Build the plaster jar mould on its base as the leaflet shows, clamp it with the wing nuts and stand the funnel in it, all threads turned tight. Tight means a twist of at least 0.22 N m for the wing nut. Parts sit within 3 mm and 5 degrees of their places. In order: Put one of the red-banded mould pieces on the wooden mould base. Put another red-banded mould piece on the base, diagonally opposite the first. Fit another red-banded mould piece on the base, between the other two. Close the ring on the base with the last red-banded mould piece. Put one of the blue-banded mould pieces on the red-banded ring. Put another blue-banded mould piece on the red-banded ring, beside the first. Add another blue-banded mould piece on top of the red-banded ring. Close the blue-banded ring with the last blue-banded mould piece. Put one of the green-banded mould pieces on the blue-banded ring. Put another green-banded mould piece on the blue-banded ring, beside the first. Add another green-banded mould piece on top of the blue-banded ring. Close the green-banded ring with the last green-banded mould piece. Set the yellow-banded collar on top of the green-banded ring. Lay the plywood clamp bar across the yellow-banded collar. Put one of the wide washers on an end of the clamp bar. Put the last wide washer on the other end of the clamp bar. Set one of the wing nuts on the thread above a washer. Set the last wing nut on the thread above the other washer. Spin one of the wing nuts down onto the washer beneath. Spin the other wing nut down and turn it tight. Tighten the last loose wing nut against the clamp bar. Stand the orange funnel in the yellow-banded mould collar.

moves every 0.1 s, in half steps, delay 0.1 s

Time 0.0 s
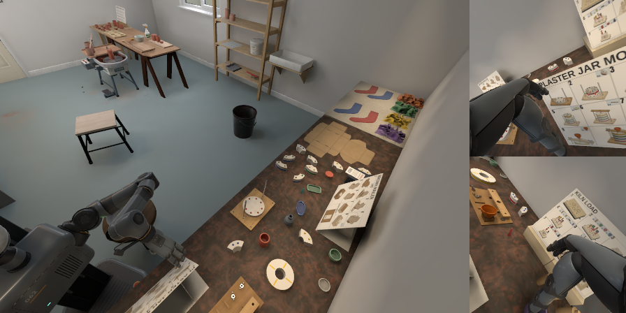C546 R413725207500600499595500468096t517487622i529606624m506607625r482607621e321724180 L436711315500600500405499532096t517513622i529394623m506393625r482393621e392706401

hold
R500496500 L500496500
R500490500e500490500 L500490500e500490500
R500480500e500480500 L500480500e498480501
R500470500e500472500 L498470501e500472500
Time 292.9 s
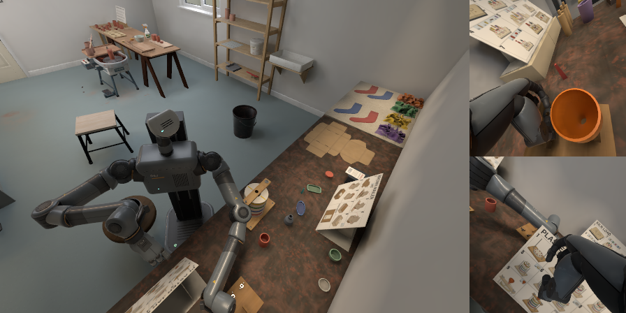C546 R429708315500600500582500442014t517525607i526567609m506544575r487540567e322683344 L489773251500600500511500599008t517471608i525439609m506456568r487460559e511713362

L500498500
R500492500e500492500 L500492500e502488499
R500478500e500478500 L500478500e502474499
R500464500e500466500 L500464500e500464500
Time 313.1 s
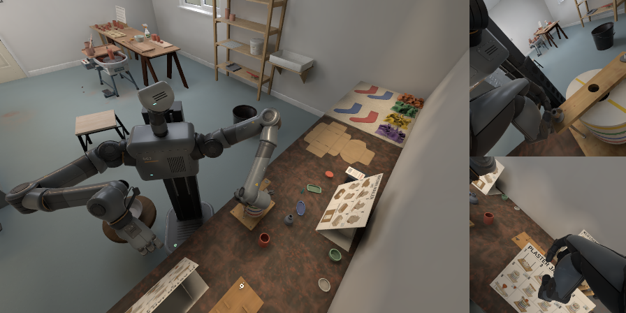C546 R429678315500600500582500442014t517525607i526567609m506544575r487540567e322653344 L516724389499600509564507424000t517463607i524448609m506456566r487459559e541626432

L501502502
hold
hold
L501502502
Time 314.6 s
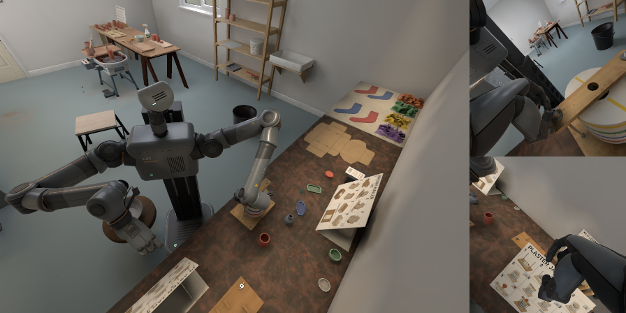C546 R429678315500600500582500442014t517525607i526567609m506544575r487540567e322653344 L516726389499600509564507424000t517463607i524447609m506456566r487459559e542627431

Lt500503500i500497500
Lt500503500i500497500
Lt501508501i501492500m500500503r500501503
Lm500500506r500501505
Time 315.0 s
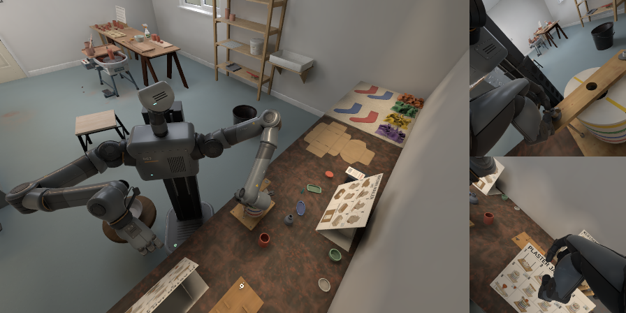C546 R429678315500600500582500442014t517525607i526567609m506544575r487540567e322653344 L517726389499600509564507424000t517466607i525444609m506456566r487459559e542627431

Lt500503500m500500506r500501506
Lt500499500m500500505r500500505
L500494500m500500503
L500480500m500500502
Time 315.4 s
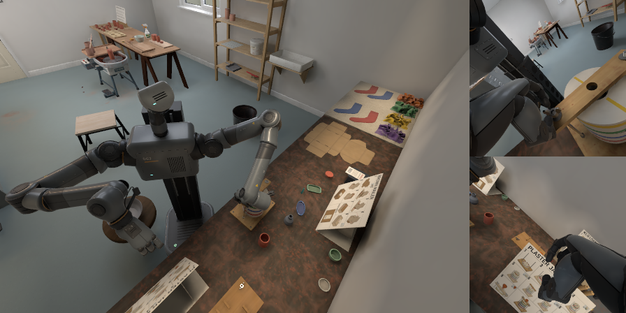C546 R429678315500600500582500442014t517525607i526567609m506544575r487540567e322653344 L517726389499600509564508424007t517471608i525437609m506456573r487460566e542627431

L498468501
L498462501500498500500m500500501
L495460489500488500500
L487458472500478500500
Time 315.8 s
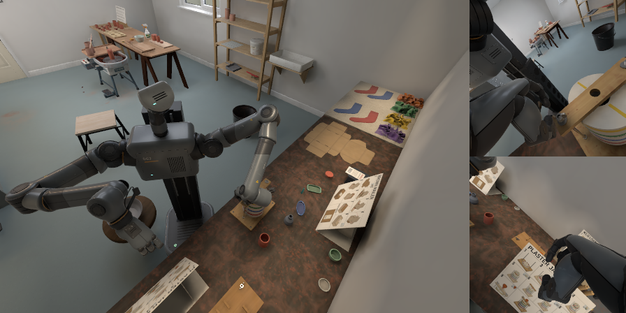C546 R429678315500600500582500442014t517525607i526567609m506544575r487540567e322653344 L516720389499600508565507424007t518470608i525437609m506456574r487460566e539623433

L478468449497464500500
L467486428497448500500
L460500415497436500500
L459508413497430500500
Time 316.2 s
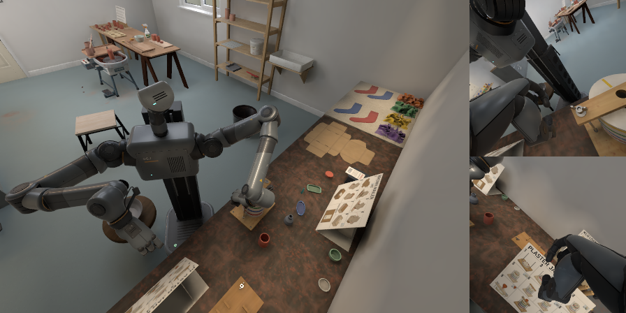C546 R429678315500600500582500442014t517525607i526567609m506544575r487540567e322653344 L510713376498600506586505450007t518470608i525437609m506456575r487460566e540624433

L459510416494428499500
L460508418493426498500
L459508416495426496500
L456510413498428497500
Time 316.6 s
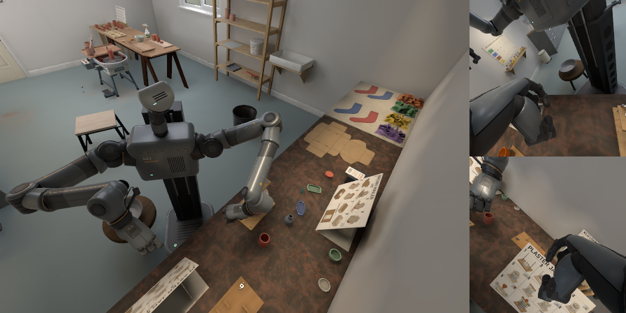C546 R429678315500600500582500442014t517525607i526567609m506544575r487540567e322653344 L502715357498600502600502502007t518470608i525437609m506456575r487460566e543629430

L459516416496436498500
L463524426496450498500
L470530442496464498500
L478534464497478500500
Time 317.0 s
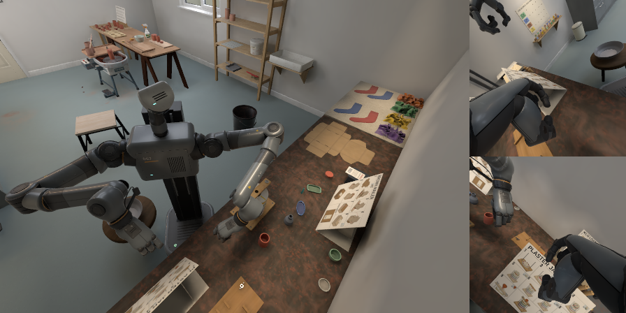C546 R429678315500600500582500442014t517525607i526567609m506544575r487540567e322653344 L494719340500600502590499543007t518470608i525437609m506456575r487460566e547640426

L486536481497490500500
L493534490
L498526497
hold
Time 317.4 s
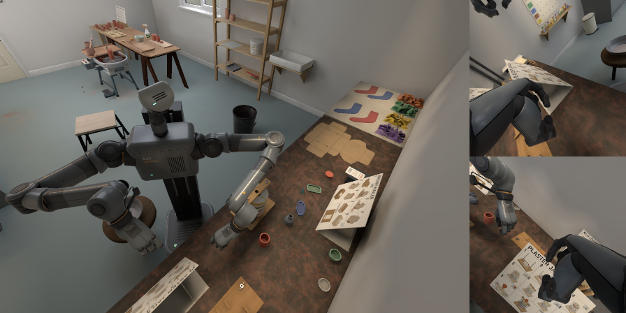C546 R429678315500600500582500442014t517525607i526567609m506544575r487540567e322653344 L491727336500600501587500550007t518470608i525437609m506456575r487460566e548650422

hold
hold
hold
hold
